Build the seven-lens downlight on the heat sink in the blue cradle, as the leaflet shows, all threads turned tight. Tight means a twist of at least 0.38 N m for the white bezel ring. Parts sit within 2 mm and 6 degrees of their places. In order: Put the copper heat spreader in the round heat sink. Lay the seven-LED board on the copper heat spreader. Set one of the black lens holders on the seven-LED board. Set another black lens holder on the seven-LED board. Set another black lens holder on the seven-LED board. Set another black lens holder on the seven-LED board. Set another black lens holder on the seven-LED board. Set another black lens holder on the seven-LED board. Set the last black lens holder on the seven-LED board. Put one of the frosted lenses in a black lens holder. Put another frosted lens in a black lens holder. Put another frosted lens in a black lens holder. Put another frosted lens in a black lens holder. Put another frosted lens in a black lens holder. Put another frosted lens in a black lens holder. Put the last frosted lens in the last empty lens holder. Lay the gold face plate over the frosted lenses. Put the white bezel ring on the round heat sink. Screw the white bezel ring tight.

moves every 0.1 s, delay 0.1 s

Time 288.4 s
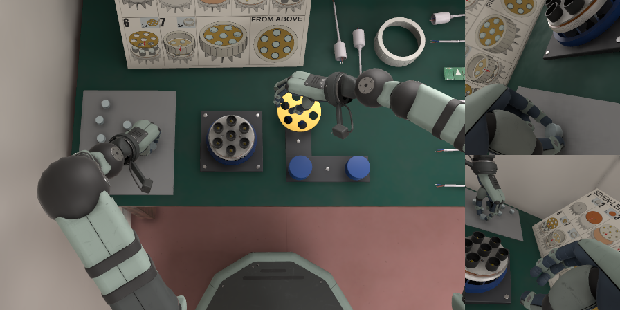C577 R529745333467593483418481555017t512525604i520555605m505555605r491534555e608668285 L457771320500600499450500414007t513475605i513447606m506463559r492466552e449661275

L513474502
L525471504
L537472506
L544475508
L546479508
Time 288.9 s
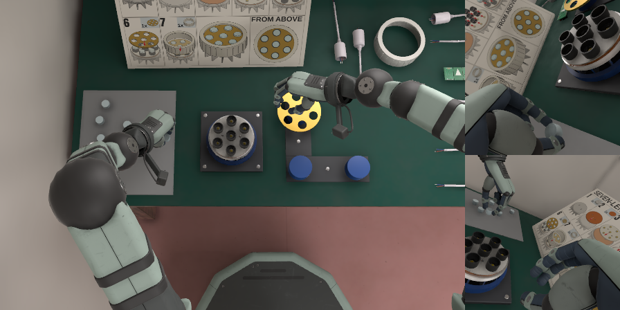C577 R529745333467593483418481555017t512525604i520555605m505555605r491534555e608668285 L470758323500600500450500414007t513475605i513447606m506463558r492465551e460649272

L547483508
L544491507501500500500
L540499507
L531503505
L521503503
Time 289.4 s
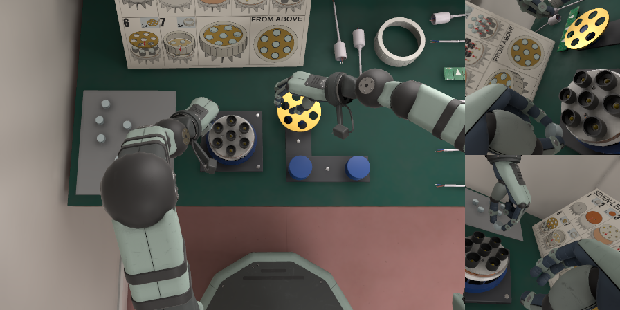C577 R529745333467593483418481555017t512525604i520555605m505555605r491534555e608668285 L492754327500600500450500414007t513475605i513447606m506463558r492465551e475646273

L510501501
hold
L500499499
hold
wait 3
L499500499
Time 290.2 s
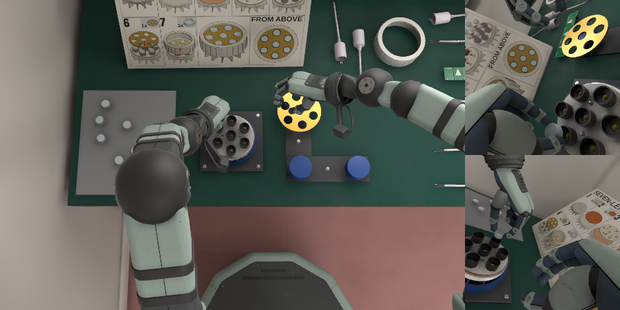C577 R529745333467593483418481555017t512525604i520555605m505555605r491534555e608668285 L494755327500600500450500414007t513475605i513447606m506463558r492465551e477646274

hold
hold
hold
L501502498
L502505498
L501507498
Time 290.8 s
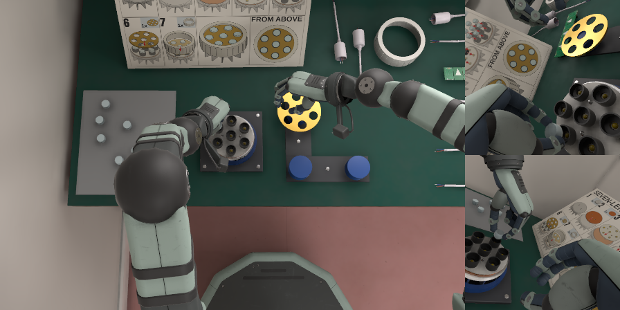C577 R529745333467593483418481555017t512525604i520555605m505555605r491534555e608668285 L494756327500600500450500414007t513475605i513447606m506463558r492465551e477647275

L500506499t500496499i500503499
L500505499t500499500i500501500
L500503499t500501500i500499500
hold
L500500499500499500500t500501500i500499500
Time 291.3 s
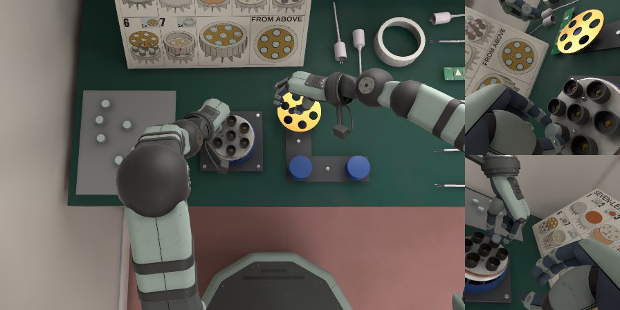C577 R529745333467593483418481555017t512525604i520555605m505555605r491534555e608668285 L494759327500600500450500414009t513476605i513446606m506463558r492465551e477649276

Lt500501500i500499500
L501500499500500500500t500503500i500497500
Lt500504500i500496500
L500498499m500500502r500500502
L500490499r500501503
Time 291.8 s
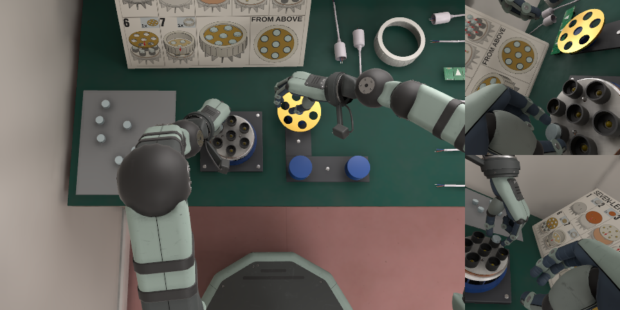C577 R529745333467593483418481555017t512525604i520555605m505555605r491534555e608668285 L495759327500600500450500413014t513479605i513442606m506463558r492465552e477649276

L498483498m500500503r500501503
L486483496t500502500i500498500m499500503
L473488494r500500501
L461497492
L454505490
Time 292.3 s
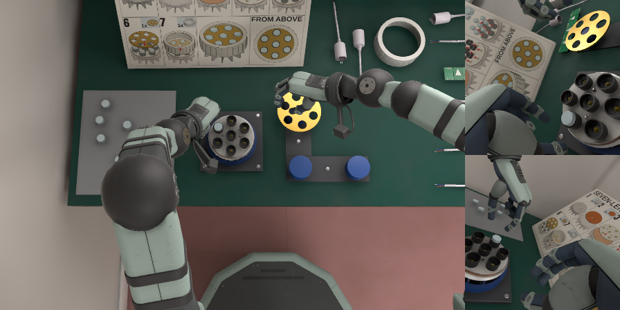C577 R529745333467593483418481555017t512525604i520555605m505555605r491534555e608668285 L485753325500600500450500413017t512481605i513440606m505463562r492466555e470645271

L452511489
L454514489
L455516489
L455516490
L459515490
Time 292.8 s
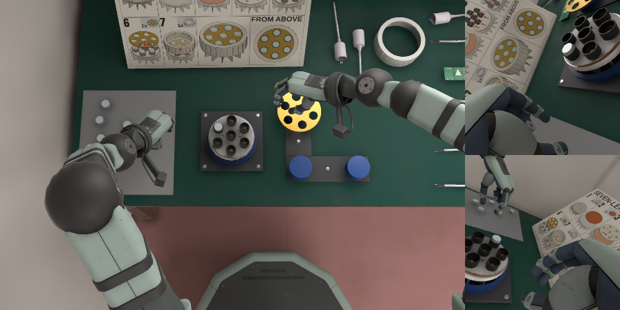C577 R529745333467593483418481555017t512525604i520555605m505555605r491534555e608668285 L460760320500600500450500413018t512482605i513440606m505463562r492466555e453652271

L464513491
L473509493
L482505496
L492502497
hold
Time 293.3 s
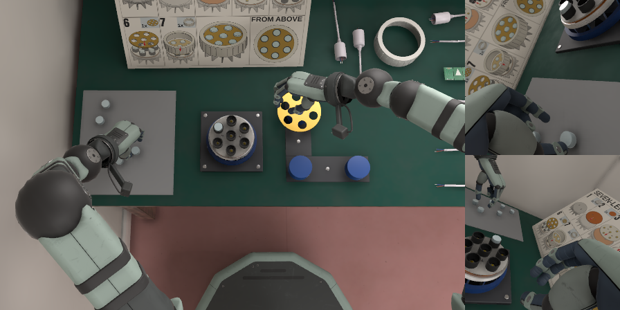C577 R529745333467593483418481555017t512525604i520555605m505555605r491534555e608668285 L447765318500600500450500413018t512482605i513440606m505463562r492466555e445657269

L501499499
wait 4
L502499499
hold
hold
hold
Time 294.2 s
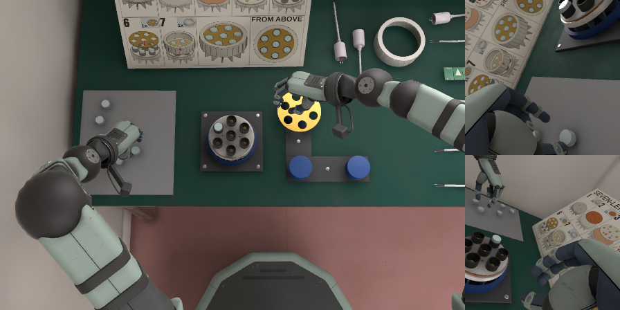C577 R529745333467593483418481555017t512525604i520555605m505555605r491534555e608668285 L448765318500600500450500413018t512482605i513440606m505463562r492466555e445657269

L500507499
L500515499t500497500i499503500
L500518499t500494500i499507500
L500515499t500491500
L500508498t500495500i501507500
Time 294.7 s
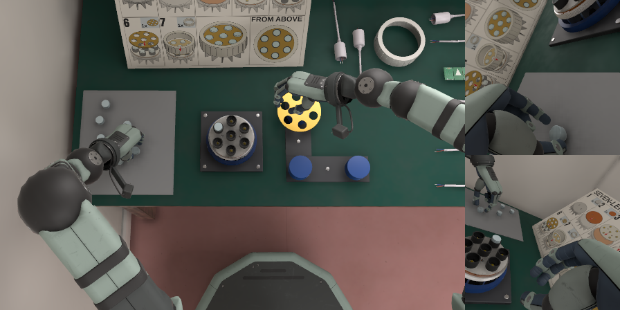C577 R529745333467593483418481555017t512525604i520555605m505555605r491534555e608668285 L447771318500600500450500413010t512476605i512445606m505463562r492466555e443662272

Lt500495500i501507500
Lt501498499i501505499
Lt501496499i501506498m500500498r500500499
Lm500500497r500500498
L501498500i500504498r500500497
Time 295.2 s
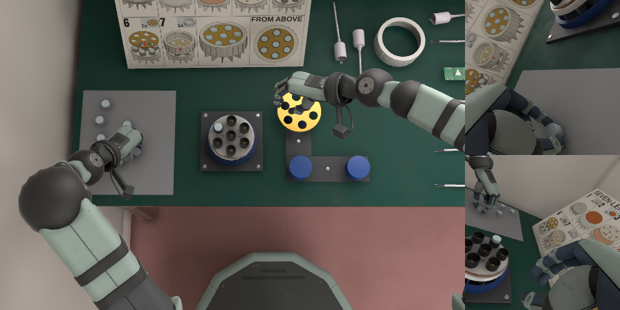C577 R529745333467593483418481555017t512525604i520555605m505555605r491534555e608668285 L447772317500600500450500413007t513475605i513448606m505463561r492466554e443663272

L501489500m500500497
L504479500
L518474503
L533474507r500499499
L544476511
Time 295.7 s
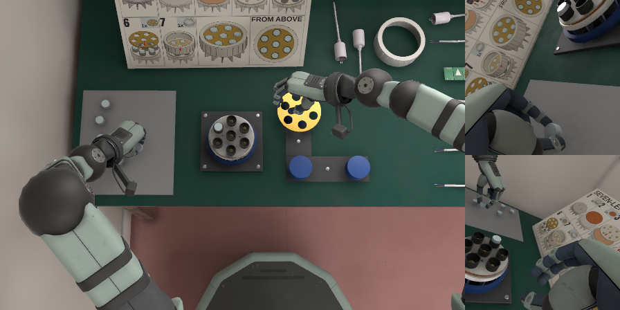C577 R529745333467593483418481555017t512525604i520555605m505555605r491534555e608668285 L454763319500600501450501413007t513476605i513448605m505463558r492466552e449655270

L550479512
L551480513
L552481512
L552487512
L553493512
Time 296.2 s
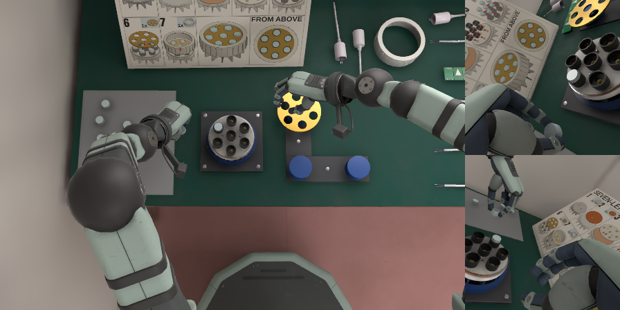C577 R529745333467593483418481555017t512525604i520555605m505555605r491534555e608668285 L480754326500600500450500413007t513475605i513448605m505463558r492465551e467646272

L550499512
L545502511
L535503508
L524502505
L512501502
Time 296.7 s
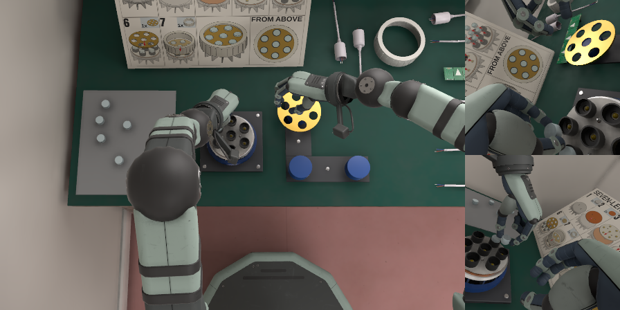C577 R529745333467593483418481555017t512525604i520555605m505555605r491534555e608668285 L501755331500600500450500413007t513475605i513448605m505463558r492465551e482647275

hold
L500499499
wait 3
L499499499
hold
L499499499
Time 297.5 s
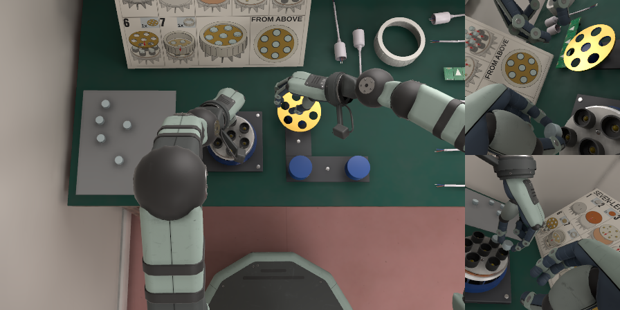C577 R529745333467593483418481555017t512525604i520555605m505555605r491534555e608668285 L502755332500600500450500413007t513475605i513448605m505463558r492465551e482647275

hold
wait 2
L500504499t500494498i500503499
L500509499
L500510499
L500507499t500497499
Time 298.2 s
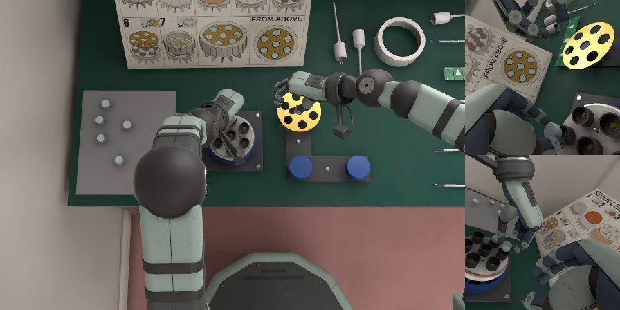C577 R529745333467593483418481555017t512525604i520555605m505555605r491534555e608668285 L502757332500600500450500413007t513474604i513447605m505463558r492465551e482650277

L500504499t500499500i500501500
L500503499t500501500i500500499
Li500499500
Lt500501500
Lt500501500i500499500
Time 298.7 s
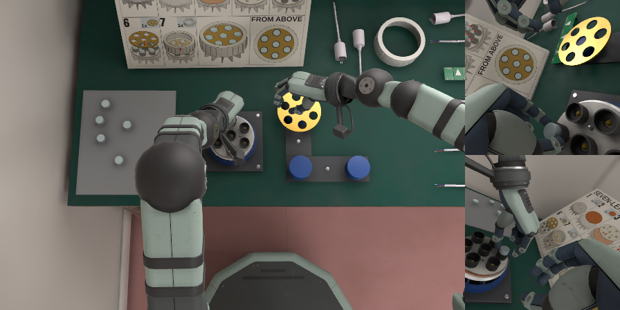C577 R529745333467593483418481555017t512525604i520555605m505555605r491534555e608668285 L502759332500600500450500413009t513476604i513446605m505463558r492465551e482651278

Lt500503500i500497500
Lt500504500i500496500
L500498499m500500501r500500501
L500491499m500501503r500501503
L498483499t500501500i500499500r500501503e504490493
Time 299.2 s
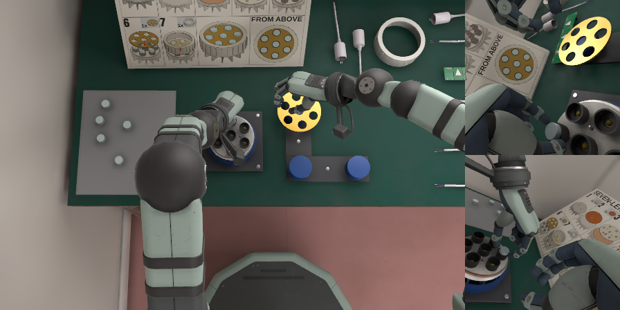C577 R529745333467593483418481555017t512525604i520555605m505555605r491534555e608668285 L502759332500600500450500413015t512480604i513442605m505463558r492465552e482650277

L488481499500499500500t500502500i500498500m500500503r500500503e497489492
L474485499500498500500r500500502
L461493499500497500500
L452501500500497500500
L449507500500497500500m500500501
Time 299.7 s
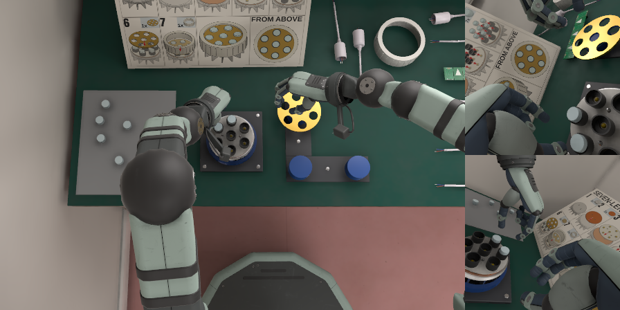C577 R529745333467593483418481555017t512525604i520555605m505555605r491534555e608668285 L490752332500600500453500412017t512481604i513440605m505464562r492466555e474646274

L450510500500496500500
L451512499500496500500
L452513499500496500500
L451514499500495500500
L452514500500495500500
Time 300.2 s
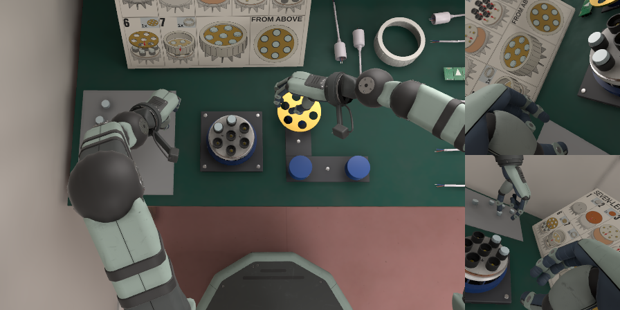C577 R529745333467593483418481555017t512525604i520555605m505555605r491534555e608667285 L464758332500600500459500409017t512482604i513439605m505464562r492466555e458653274

L456512499500496501500
L461511499500497501500
L471508499500497500500
L481505499500498500500
L490501499
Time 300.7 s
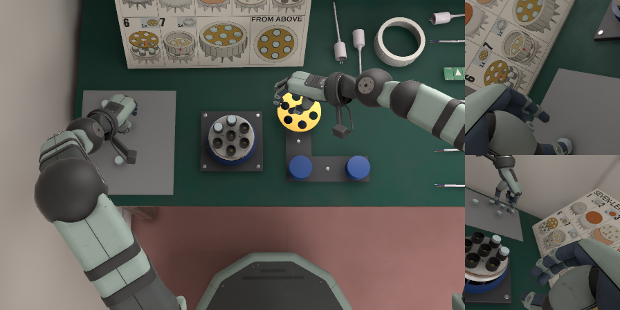C577 R529745333467593483418481555017t512525604i520555605m505555605r491534555e608667285 L443764332501600500465500406017t512482604i513439605m505464562r492466555e447661274

hold
L501499499
hold
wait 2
L502499499
hold
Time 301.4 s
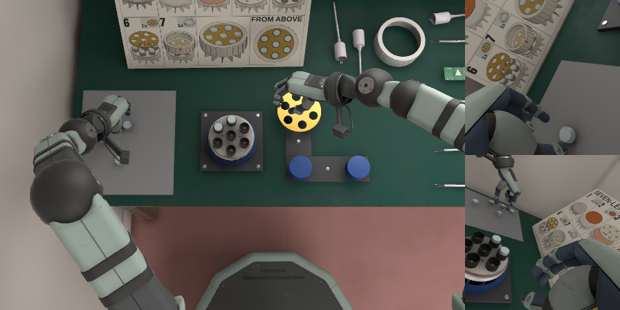C577 R529745333467593483418481555017t512525604i520555605m505555605r491534555e608667285 L442765332500600500465500406017t512482604i513439605m505464562r492466555e447661274

hold
hold
L501507499
L501514500t500498500i499501500
L501517500t500495500i499505500
L501515500t500492500i500508500
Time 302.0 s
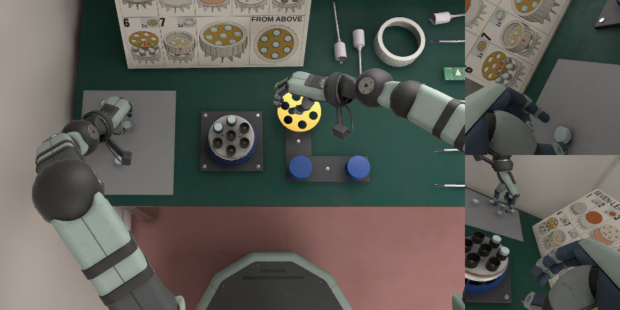C577 R529745333467593483418481555017t512525604i520555605m505555605r491534555e608668285 L442769333500600500465500406016t512481604i512440605m505464562r492466555e447665276

L501509499t500490500i501511500
Lt501497499i501504499m500500499r500500499
Lt501497499i501503499m500500498r500500498
Lt501495499i501505499m500500497r500500497
Lt500494499
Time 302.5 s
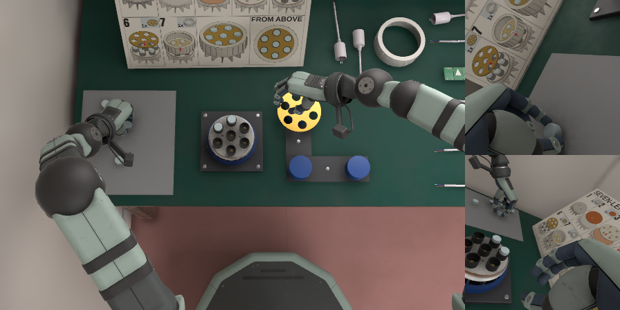C577 R529745333467593483418481555017t512525604i520555605m505555605r491534555e608667285 L442772333500600500465500406007t513475604i513447605m505464561r492466554e446667276

L501497499i500505499m500500497r500500498
L501489499
L504480498
L517476495500501500500
L531475491500503500500
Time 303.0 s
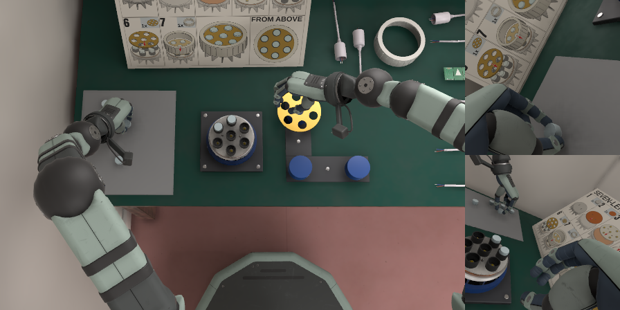C577 R529745333467593483418481555017t512525604i520555605m505555605r491534555e608667285 L443767332500600500465500406006t513474604i513447606m505463558r492466552e448661275

L543478488500505500500
L548481487500506500500
L551484486500506500500
L550484486500505500500
L551485486500505500500
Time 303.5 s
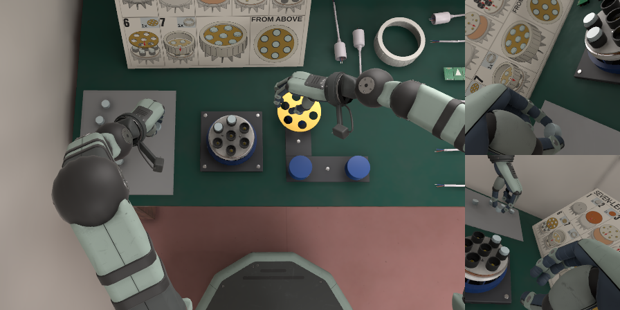C577 R529745333467593483418481555017t512525604i520555605m505555605r491534555e608668285 L466757326500600500457500410006t513474604i513447606m505463558r492466552e462648272

L550487486500505500500
L547494486500505500500
L543500488
L533504491500502499500
L523503493
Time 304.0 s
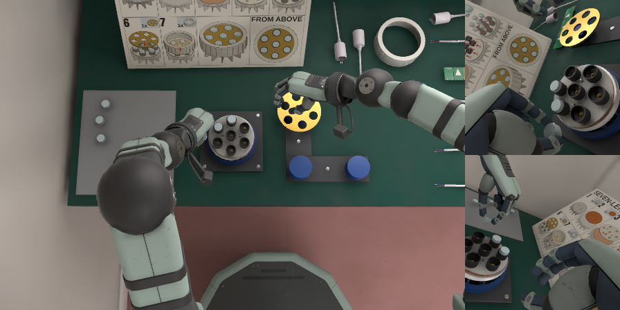C577 R529745333467593483418481555017t512525604i520555605m505555605r491534555e608668285 L490754320500600500451500413006t513474604i513447606m505463558r492466552e476643271

L511502496
L503500498
hold
L500499499
hold
hold
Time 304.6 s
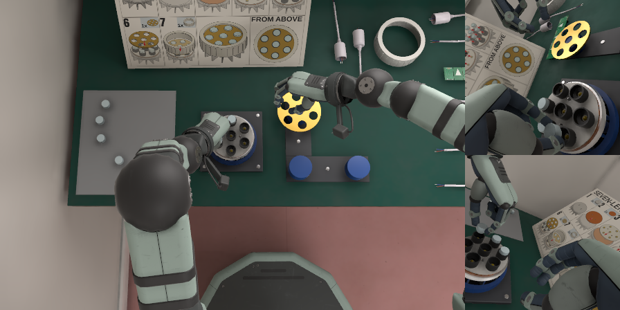C577 R529745333467593483418481555017t512525604i520555605m505555605r491534555e608668285 L494755319500600500450500413006t513474604i513447606m505463558r492466552e478643272

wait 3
L500504499
L500508499
L500508499
L500506499t500496499i500504499r500499499
L500504499t500499500i500501500r500500499
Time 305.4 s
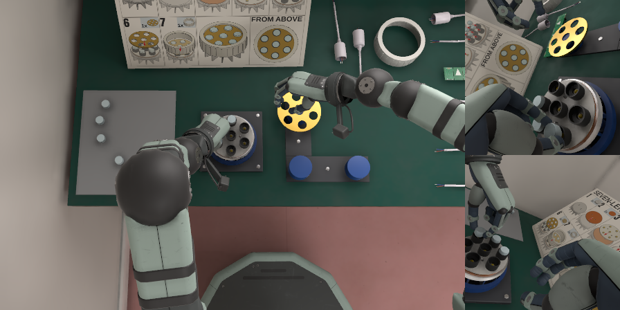C577 R529745333467593483418481555017t512525604i520555605m505555605r491534555e608668285 L494758319500600500450500413007t513474604i513447606m505463558r492466551e478646274

L500503499t500501500i500499500r500501500
Lr500501501
Lt500501500i500499500
L500500499t500501500i500499500
Lt500503500i500497500
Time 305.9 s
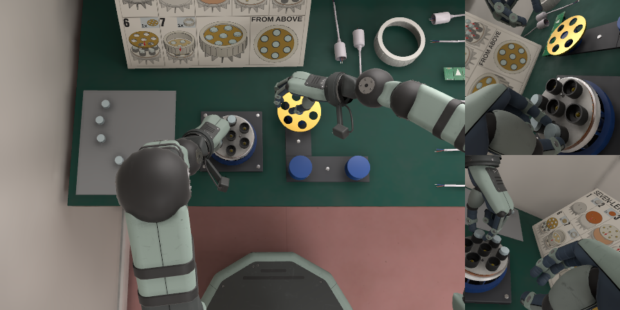C577 R529745333467593483418481555017t512525604i520555605m505555605r491534555e608668285 L494759319500600500450500413009t512476605i513445606m505463558r492467552e477647274

Lt500505500i500495500m500500501r500500501
L500498499t500503500m500500502r500500502
L500489499i500498500r500500503
L497481499500499500500i500501500m500500502
L483482497500497500500t501502500i500499500m500500502
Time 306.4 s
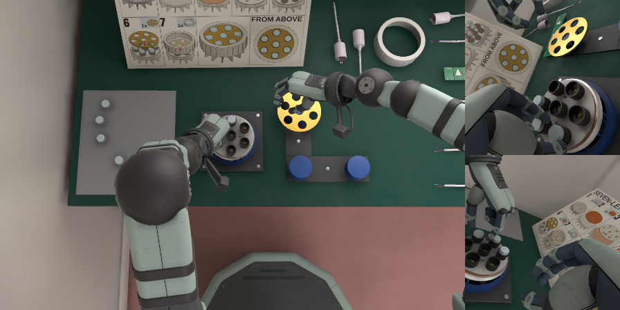C577 R529745333467593483418481555017t512525604i520555605m505555605r491534555e608668285 L494755319500600500450500413015t512480605i513441606m505464560r492467555e478644272

L466489494500495500500
L453499493500493500500m500500502
L447507493500492500500t500501500
L447513492499491500500
L447514492500490501500i500500499
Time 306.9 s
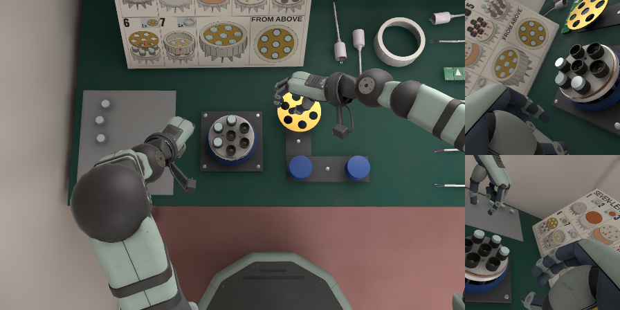C577 R529745333467593483418481555017t512525604i520555605m505555605r491534555e608668285 L471755316501600500462500408017t513482605i513440606m505464562r492467555e462644269

L448514492500490501500
L448514491500490500500
L451514492500491500500
L456512493500492501500
L466509494500493501500
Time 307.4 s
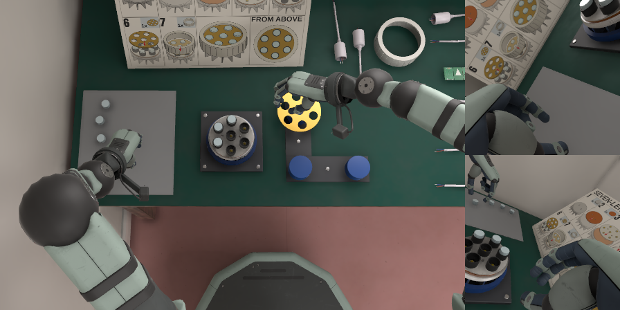C577 R529745333467593483418481555017t512525604i520555605m505555605r491534555e608668285 L445763312500600500478500402017t513482605i513440605m505464562r492467555e446652267

L478505496500495500500
L490502498
hold
hold
L501499499
L501501499
